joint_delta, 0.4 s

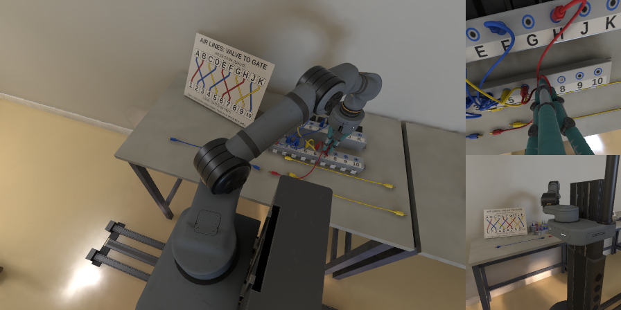R joints 84 44 64 55 -20 72 -88, -222 -546 67, 0 1 -100, -86 -51 -1, 12. Torso joints 833. Base. Camera -37 100 796, 19 -54 -82, -95 -32 0

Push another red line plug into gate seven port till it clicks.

R502497521493505485505489 B500500500
